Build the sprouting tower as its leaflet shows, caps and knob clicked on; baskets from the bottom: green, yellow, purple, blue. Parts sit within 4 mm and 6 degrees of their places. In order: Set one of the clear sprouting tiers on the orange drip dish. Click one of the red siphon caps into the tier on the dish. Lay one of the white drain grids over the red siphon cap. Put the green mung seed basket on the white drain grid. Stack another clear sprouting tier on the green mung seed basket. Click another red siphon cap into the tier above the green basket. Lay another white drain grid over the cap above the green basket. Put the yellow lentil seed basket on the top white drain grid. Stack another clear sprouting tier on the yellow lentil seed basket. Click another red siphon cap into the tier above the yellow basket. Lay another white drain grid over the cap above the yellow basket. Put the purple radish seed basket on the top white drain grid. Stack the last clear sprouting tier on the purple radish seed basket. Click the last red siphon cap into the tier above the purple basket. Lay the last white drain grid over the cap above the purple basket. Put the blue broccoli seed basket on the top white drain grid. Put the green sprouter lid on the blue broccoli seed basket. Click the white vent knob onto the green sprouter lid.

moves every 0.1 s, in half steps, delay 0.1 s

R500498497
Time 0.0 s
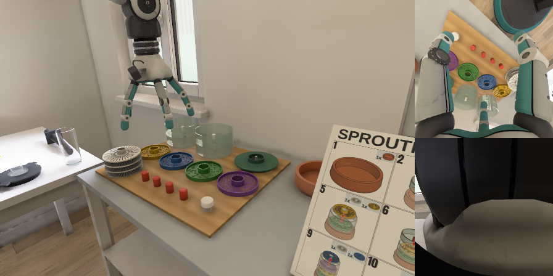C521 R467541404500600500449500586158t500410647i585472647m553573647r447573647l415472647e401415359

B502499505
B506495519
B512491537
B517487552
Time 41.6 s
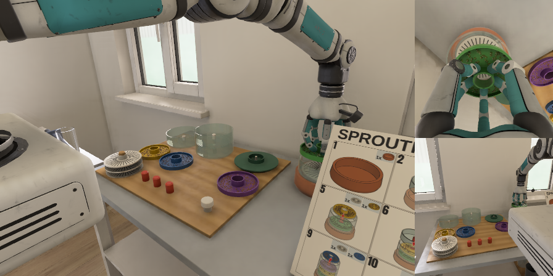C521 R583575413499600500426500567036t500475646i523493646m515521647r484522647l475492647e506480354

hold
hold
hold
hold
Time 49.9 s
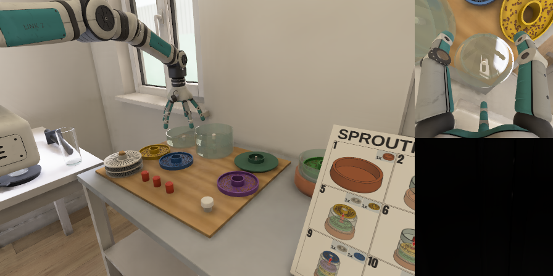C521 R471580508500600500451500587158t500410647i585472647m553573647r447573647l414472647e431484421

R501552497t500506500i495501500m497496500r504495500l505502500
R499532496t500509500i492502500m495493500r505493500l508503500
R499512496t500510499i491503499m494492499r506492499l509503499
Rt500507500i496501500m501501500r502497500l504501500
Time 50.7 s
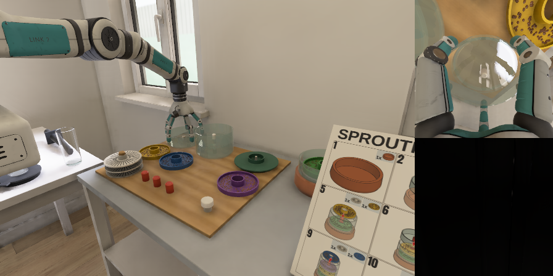C521 R471593508500600500451500587149t500418648i578475647m549567648r452567647l422475648e431494421

R501468497t500525503r524467502
R501434497
R501408494500498500500
R509394489500496500500i463512502m476469502
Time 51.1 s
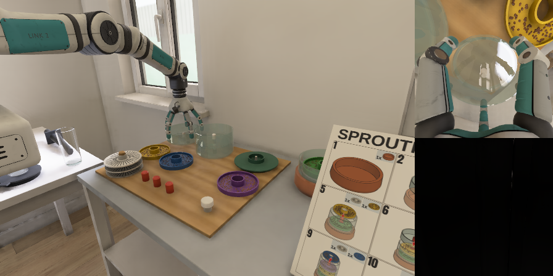C521 R471587509500600500451500587147t500418648i577475648m548566648r452566647l423475648e431488421

R520396479500494500500
R536404468500492500500
R550416456500492500500
R564432444500492500500
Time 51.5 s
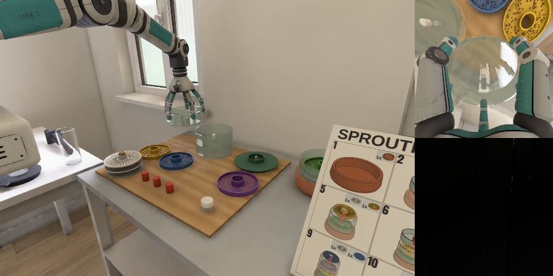C521 R475565505500600500447500585147t500418648i577475648m548566648r452566647l423475648e432472417

R572446438500490500500
R578460434498490501500
R582472432498490501500
R582482429500488500500
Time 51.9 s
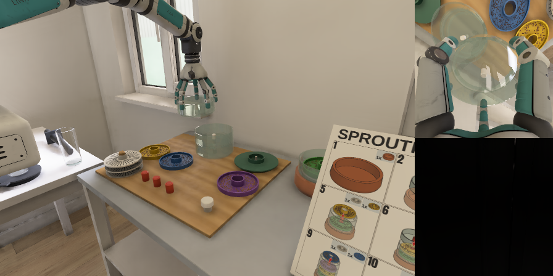C521 R490554493500600500441500581147t500418648i577475648m548566648r452566647l423475648e438462410

R582490429500488500500
R582494429500490500500
R583500431500490500500i462511502l538513502
R583506431499490498500
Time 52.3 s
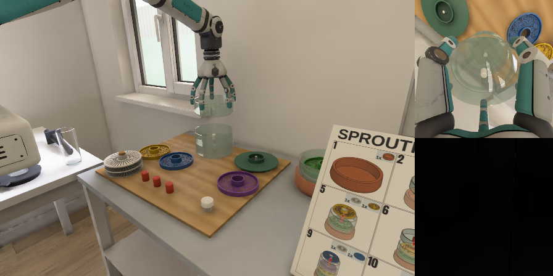C521 R508552478499600500435499576147t500418648i577475648m548566648r452566647l423475648e446459403

R582510429499490498500
R581514430500492500500
R581518430500492500500
R582522432500494500500
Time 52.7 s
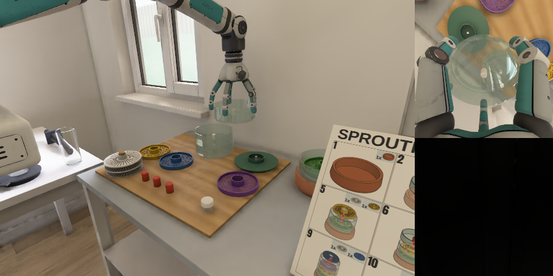C521 R526554464500600500429500571147t500418648i577475648m548566648r452566647l423475648e454463396

R580524433502496499500
R573530437
R565532443499498498500
R545528459
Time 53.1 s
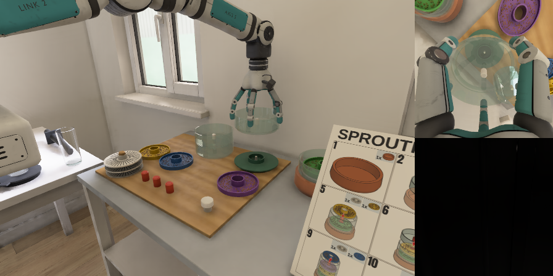C521 R543560450499600501427499568147t500418648i577475648m548566648r452566647l423475648e463472391

R525522476
R509510489
hold
hold
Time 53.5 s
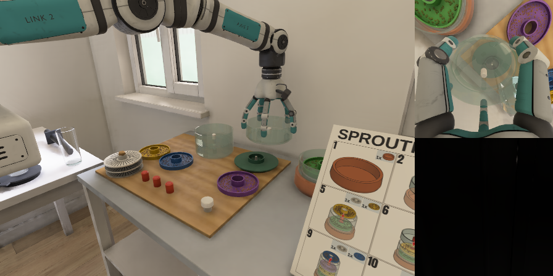C521 R550565444500600500426500568147t500418648i577475648m548566648r452566647l423475648e467480389

hold
B500496500
B500486500
B500472501
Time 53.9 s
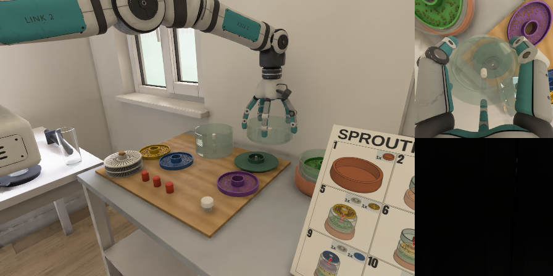C521 R551565443500600500426500568147t500418648i577475648m548566648r452566647l423475648e467480388

B500458501
B500448500
B500442500
Ri462510502r525467502 B500441501
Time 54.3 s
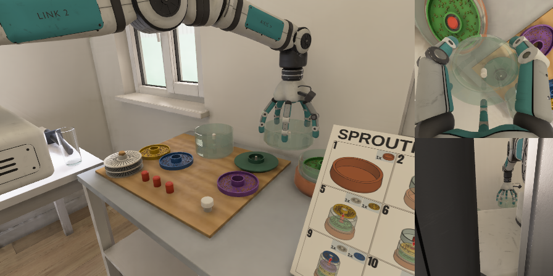C521 R565565430500600500426500568147t500418648i577475648m548566648r452566647l423475648e479481377

B500444501
B500451501
B500462500
B500476500
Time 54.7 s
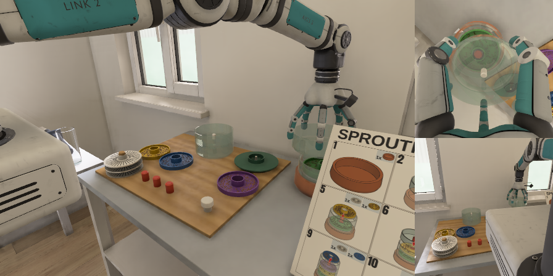C521 R582565415500600500426500567147t500418648i577474648m548566648r452566647l423475648e497480362

hold
R492496503
hold
hold
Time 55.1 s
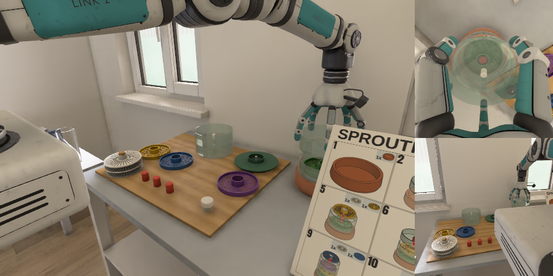C521 R584565413500600500426500567147t500418648i577474648m548566648r452566647l423475648e501480358

hold
hold
hold
hold
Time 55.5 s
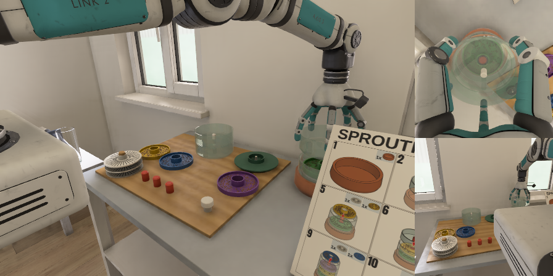C521 R584566413500600500426500567147t500418648i577474648m548566648r452566647l423475648e501480358

R499508496
R503522493
R504532495
R501534497
R498530497
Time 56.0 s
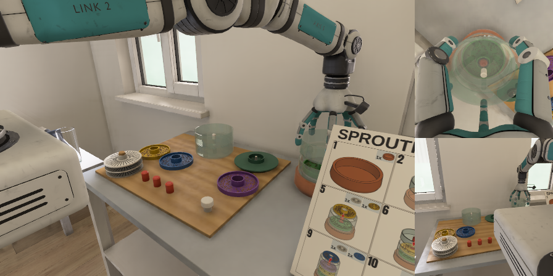C521 R585570412500600500426500567147t500418648i577474648m548566648r452566647l423475648e502484358

R498520497t500524503m476470502r524467502
R499508498
hold
hold
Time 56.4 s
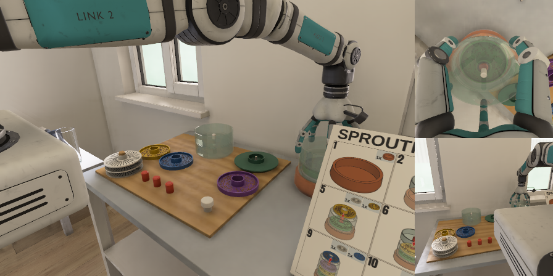C521 R585575412500600500426500567147t500418648i577474648m548566648r452566647l423475648e502487358

R496500498t500512502i481505503m488485503r512483503l519507503
Rt500501500i500500501m500500501r500500501l500500501
Rt500499500i501500500m500501500r500501500l499500500
hold
Rt500500501i500500501m500500501r500500501
Rt500500501r500500501l500500501
Rt500496501i503499501m501502501r498503501l497499501
Rt500495499i504499499m502503499r497504499l495499500
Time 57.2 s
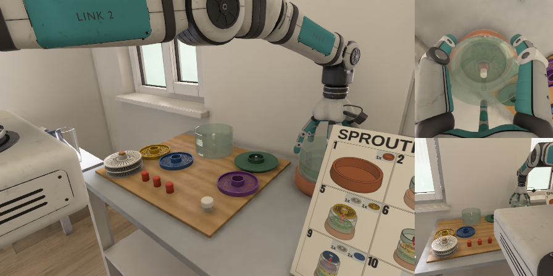C521 R585575412500600500426500567154t500415648i580474648m550569648r450569648l419474647e502487358

Rt500495499i504499499m502503499
R499494498
R499486498t500499499m501502499
R499476498i501500499l500500499
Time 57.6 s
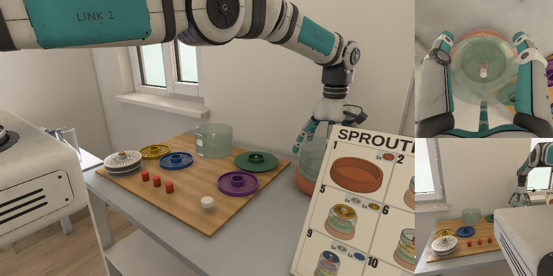C521 R585575412500600500426500567158t500409647i584472647m552572647r447572647l415473647e502487358

R498466497
R493454497
R486442497i501500500
R468442500t500504500i497501500m498497500r502497500l503501500
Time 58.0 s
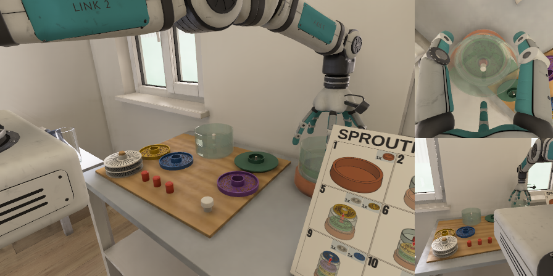C521 R584567412500600500426500567158t500410646i585472647m553573647r447572646l415473647e501482357

R444460499t500508500i493502500m496495500r505494500l507502500
R427476499t500510500i490503500m495492500r506492500l509503500
R412488499t500511500i490503500m494492500r506492500l510503500
R399498501t500509500i490503500m494491500r506492500l510503500
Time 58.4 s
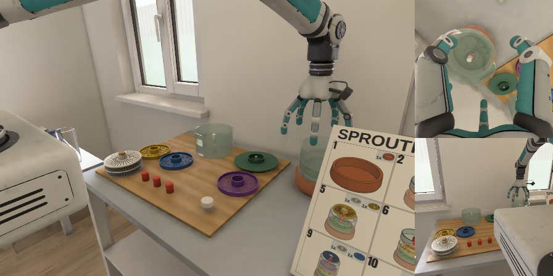C521 R572560413500600500426500567146t500419647i577475647m548566647r453565647l423475647e496463357

R390506502t500507500i490503500m494492499r506491500l510503500
R390510505t500505500i489504500m494492500r507491500l511503500
R391514507t500505500i489504500m494492500r507491500l511503500
R392516506t500506500i489504500m494491500r507491500l511503500
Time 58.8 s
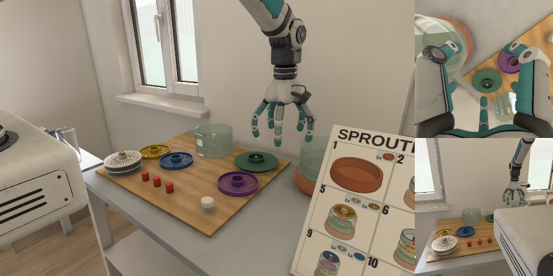C521 R549562414501600500426500567123t500428647i564479647m541556647r460555647l436479647e484447357

R391518504t500507500i490503500m493491500r507491500l511504500
R393520503t500508500i489503500m493491500r507490500l511504500
R393522503t500509500i489504500m493491500r507490500l511504500
R395524502t500509500i489504500m493491500r507490500l511504500
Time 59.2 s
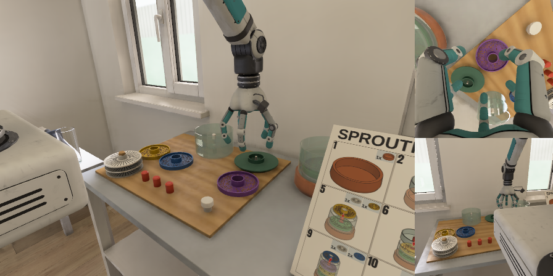C521 R526566415501600500426501567100t500437647i552483647m533545647r468544647l448483647e474438358

R393526500t500509500i489504500m493490500r507490500l511504500
R394528497t500509500i489504500m493490500r507490500l512504500
R395530494t500510500i488504500m493490500r507490500l512504500
R397530491t500511500i488504500m493490500r507491500l512503500
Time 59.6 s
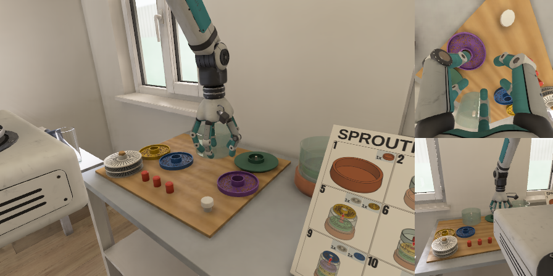C521 R503572416501600500426501567073t500448647i539488647m525534647r476532647l461488647e465433360

R397532488t500511500i494502500m494491500r503495500l505501500
R398534485t500511500i494501500m497495500r503495500l505501500
R403536482t500511500m497497500l503501500
R412538480t500506500i497501499m498498499r502498499l502501499
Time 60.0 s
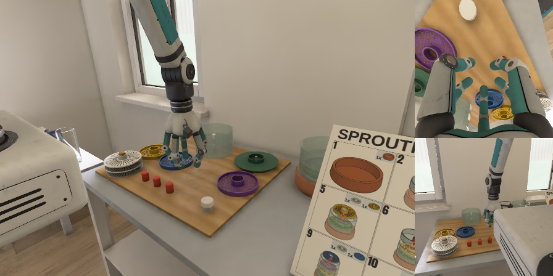C521 R481580414500600500426501567051t500462647i530490647m519525647r481525647l470490647e457432363

R435534483t500507497i488504495m492489495r508490495l513504495
R460526488t500502500i500501500m500499500r501500500l501500500
R483514492t500501500i499500500m500499500r501500500l500500501
Rt500507498i493502497m496494497r504494497l507502497
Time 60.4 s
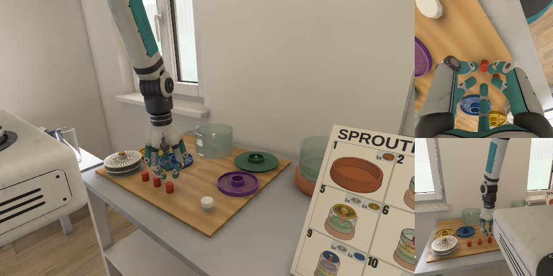C521 R468587411500600500426500567038t500469646i524492645m515520645r485520645l476492645e451433367

Rt500500501i503499501m502503501r498502501l497499501
Rt500501501
hold
Rr498503501
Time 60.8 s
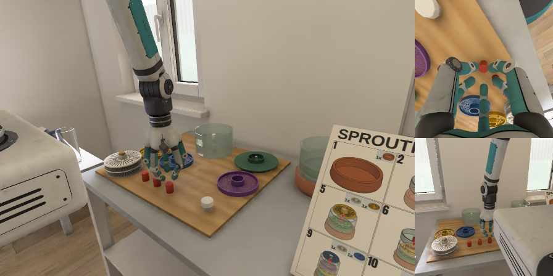C521 R468587411500600500426500567040t500470647i526492646m516522646r484522646l474491646e451434368

R501498497
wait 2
R502510496t500503500i497501500m498498500r501498500l503501500
R502522496t500502499i497501499m498498499r502498499l503501499
R501538497t500505498i492502497m495493497r505494497l508503497
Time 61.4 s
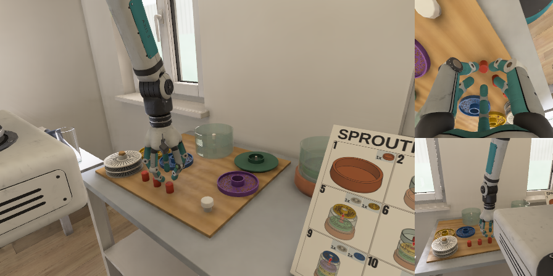C521 R468588411500600500426500567042t500471647i527491647m517524647r483523647l473491647e452434368

R501546497t500502500i498501500m499498500r501498500l502501500
R501540497t500505501i496501501m498497501r502497501l504501501
R501524497t500507502i495502502m497496502r503496502l505502502
R501510497t500510501i491503501m494492501r505492501l509503501
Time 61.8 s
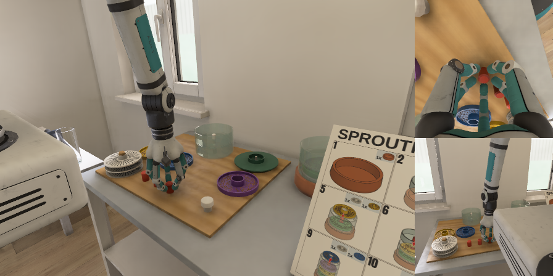C521 R469597411500600500426500567033t500475646i523492646m514520646r486520646l477492646e454440373

R501502497t500511500i489504500m493491500r507491500l511504500
Rt500506499i494502499m496495499r504495499l506502499
Ri496501497m497496497r503496497l504501497
R499498498t500507495i492503494m494492494r506492494l509503494
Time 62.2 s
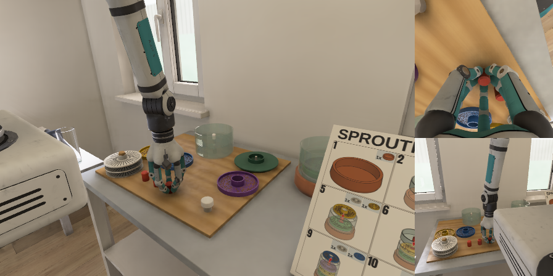C521 R469598411500600500426500567020t500483649i517495649m511515649r489515649l483495649e454441374

R501486497i491503494m493491494r506491494l510503494
R504470499r506492495
R524448503m494492495
R544432508i492502496
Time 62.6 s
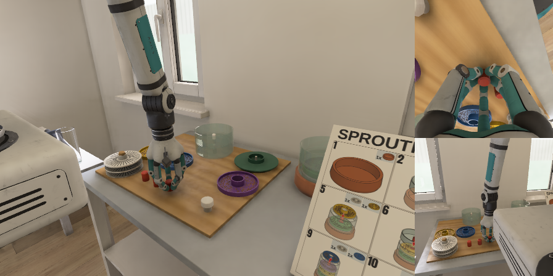C521 R469595411500600500426500567020t500484647i516495647m511515648r489515647l483495647e454439372

R567430513
R582438514
R593448512
R596454510
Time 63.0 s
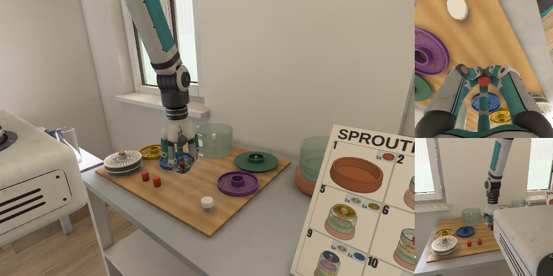C521 R482582414500600500426500567019t500483647i516495647m511515647r489515647l483495647e457433365

R598458506
R600462505
R602466501
R603468498
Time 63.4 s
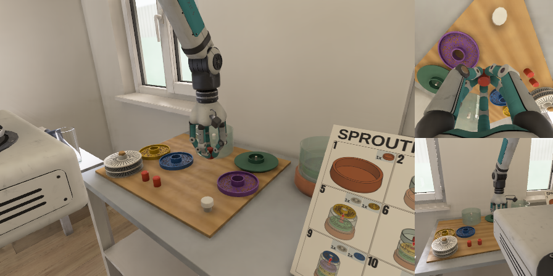C521 R503573415500600500426500567019t500483647i516495647m511515647r489515647l483495647e465434360

R601470496
R602472493
R604476492
R604478492
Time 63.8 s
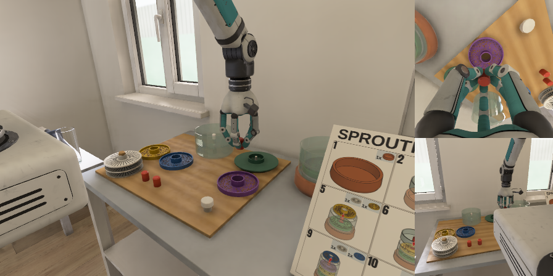C521 R525567415499600500426500567019t500483647i516495647m511515647r489515647l483495647e473438358

R604480492
R605482491
R604484489
R604486489m493492495l510502495
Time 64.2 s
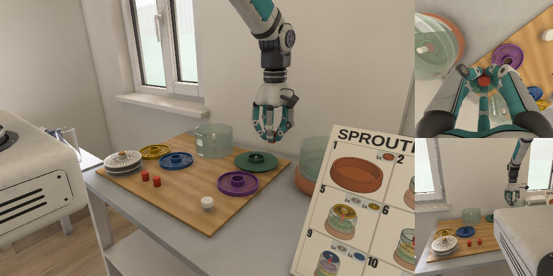C521 R548563414499600500426500567019t500483647i516495647m511515647r489515647l483495647e483446357

R605490491
R602494493
R591500496
R578506498
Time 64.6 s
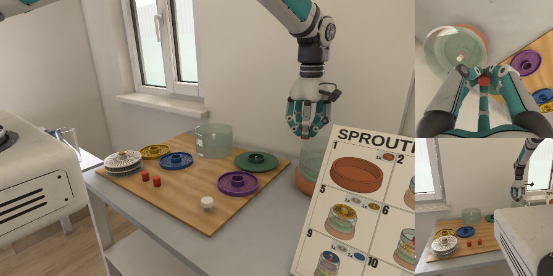C521 R571561412499600500426500567019t500483647i516495647m511515647r489515647l484495647e494460357

R561510497
R539516497
R521514498
R507508500
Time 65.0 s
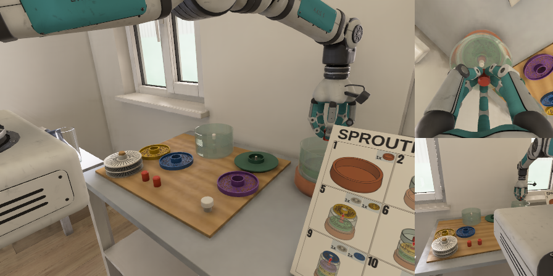C521 R584563412499600500426500567019t500483647i516495647m511515647r489515647l484494647e501479357

hold
hold
hold
Ri493503497r507492495
hold
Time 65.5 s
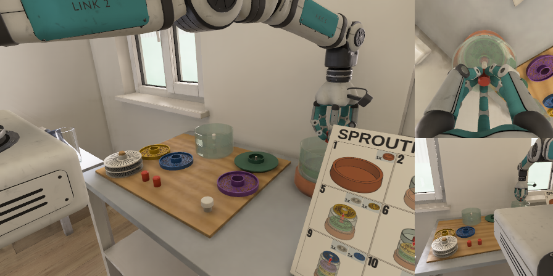C521 R585565412500600500426500567019t500483647i516495647m511515647r489515647l484494647e502482357

R496496498
hold
hold
hold
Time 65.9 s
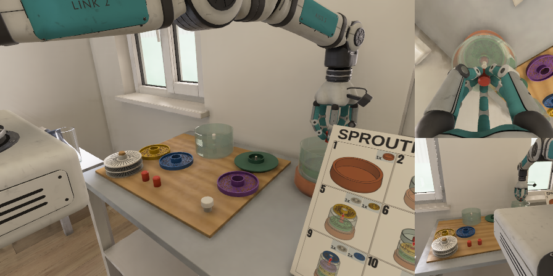C521 R585564412500600500426500567019t500483647i516495647m511515647r489515647l484494647e502481357

R497514499t500509495i489503494m491489492r509489492l512504493
R496530501501500502500t500517491i479506487m485481485r515481485l522508486
R497540499t500525484i469510476m479472474r521473474l532511475
R499540498t500526483i468510475m478472473r522472473l534511474
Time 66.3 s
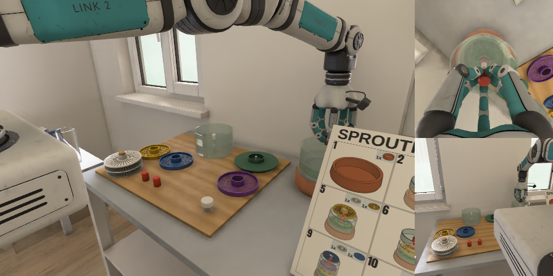C521 R585568412499600500426500567018t500484647i516495647m511514647r489514647l484495647e502484357

R498536497l534510473
R498528497502500499500l534509473
R498526497i469511476m477473473r521471473
R498524497
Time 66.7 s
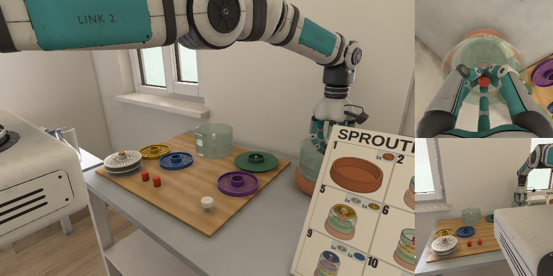C521 R585576412499600500426499567017t500485647i515495646m511513646r490514646l484496647e502489358

R497524499
R496528498
R496528498t500525483i468511474m479472474r520472474
hold
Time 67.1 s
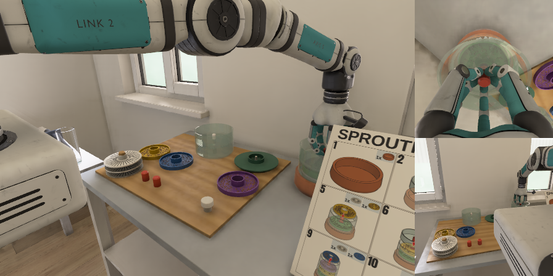C521 R585578412500600501426499567017t500485646i515495646m511513646r490514646l484496646e503492358

R497516499
R496506498
R496498498
R499490498
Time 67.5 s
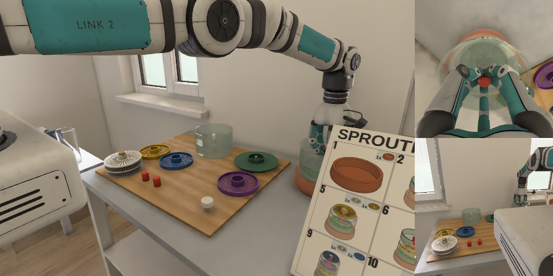C521 R585578412500600501426499567017t500485646i515495646m511513646r490514646l484496646e502492358

R499488498
hold
hold
hold
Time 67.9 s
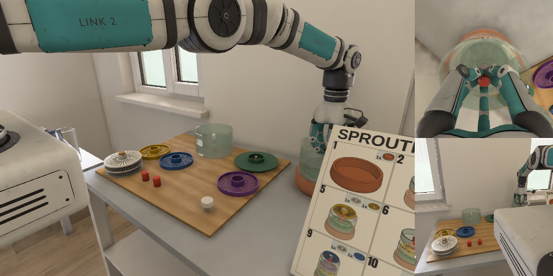C521 R585577413499600501426499567017t500485646i515495646m511513646r490514646l484496646e502490358

R496496498
hold
R498498497
R498504497
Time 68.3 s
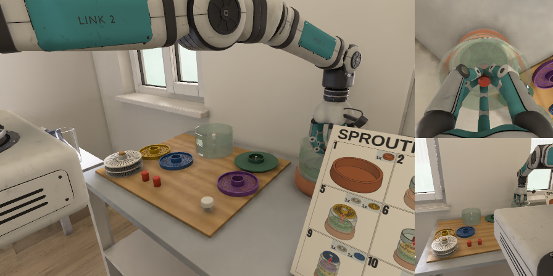C521 R585577412499600501426499567017t500485646i515495646m511513646r490514646l484496646e502489358

R498506497t500513492i482506489m488485489r511484489l519505489
R498504497t500501500i499500500m500499500r500499500l501500500
Rt500499500i501500500m500501500r499500500l499500500
R498500497
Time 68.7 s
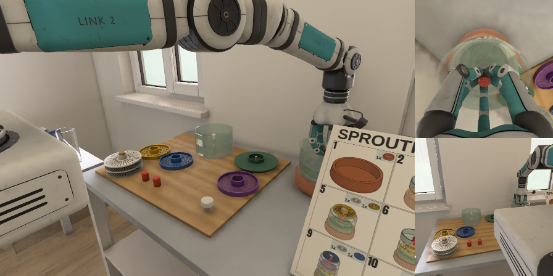C521 R585578412499600501426499567019t500484647i516494647m512514647r490515647l484496647e502490358

Rt500500499i500500499m500500499r500500499l500500499
R498498497t500499499i500500499r500500499l500500499
R498496497t500495499i504499499m503503499r498503499l496498499
R499494498t500490499i509497499m505507499r495507499l492496499
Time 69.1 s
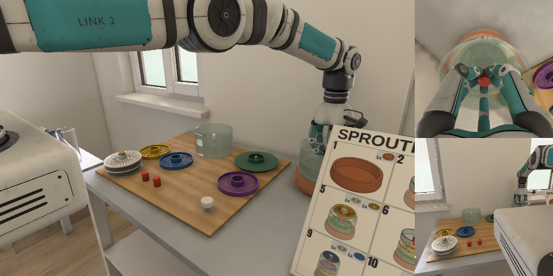C521 R585578412499600501426499567022t500482647i517494646m513515647r488516647l482496647e503490357

R499484498t500488500i512496500m506510500r493510500l489495500
R496472498t500490501i510497501
R494454499t500495501r497504501
R490438500
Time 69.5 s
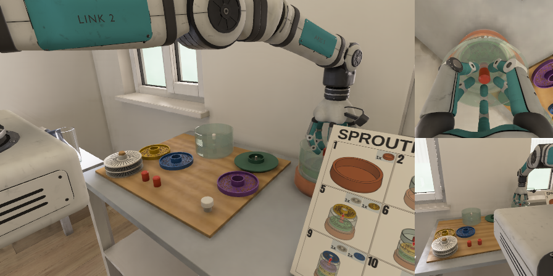C521 R585575412499600501426499567044t500470646i527491646m518523646r483525646l472491646e502488357

R473436504t500498500i503499500m501502500r499501500l497499500
R446452510t500498500m501502500
R425466515r499501500
R409476519
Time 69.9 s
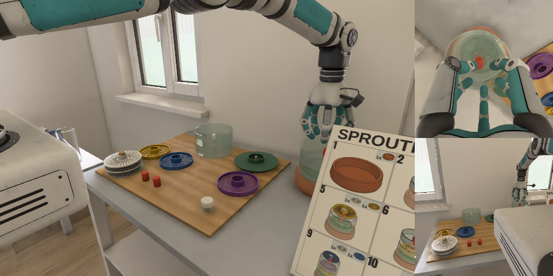C521 R579564414500600501426499567049t500468647i531490646m519526647r481526646l469490646e499472357

R396484522
R390490524
R390494524
R390496524
